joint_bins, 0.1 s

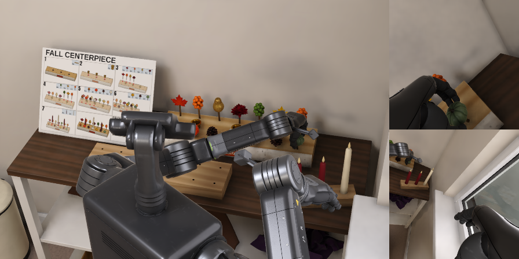R joints 46 127 23 131 136 -85 45, 188 -263 459, 0 0 -100, 100 0 0, 96, tips 15 -12 123, 21 106 124, 4 106 125, -13 107 122, -28 104 102. L joints 62 11 -46 61 4 -71 55, 711 154 100, 23 8 -97, -92 -32 -25, 37, tips 15 -20 124, 23 -71 125, 6 -72 126, -10 -43 56, -22 -42 51. Torso joints 288. Base. Camera -560 -802 1446, 51 58 -63, 72 -69 -6

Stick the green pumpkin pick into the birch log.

128 128 128 128 128 128 128 255 128 128 128 128 128 128 128 128 128 128 128 128 128 128 128 127 128 128 127 128 129 128 57 128 128 128 128 128 128 128 128 128 128 128 128 128 128 128 128 128 128 128
